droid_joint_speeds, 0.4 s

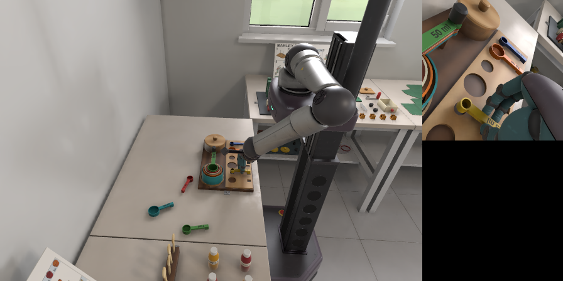R joints -89 88 -31 120 61 25 98, 238 72 43, -1 0 -100, 5 -100 0, 8, tips 16 36 124, 24 60 125, 6 58 124, -10 43 56, -22 42 51. Torso joints 890. Base. Camera 348 966 845, 2 -81 -59, -100 -4 2

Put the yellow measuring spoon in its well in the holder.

[0.01, 0.02, 0.02, -0.02, 0.01, -0.01, 0.01, 1.00, -0.001, -0.018, 0.007, 0.003, 0.006, 0.003, 0.000, 0.010, 0.005, 0.000, 0.000, 0.000, 0.000, 0.000, 0.000, 0.000, 0.000, 0.000, 0.000]
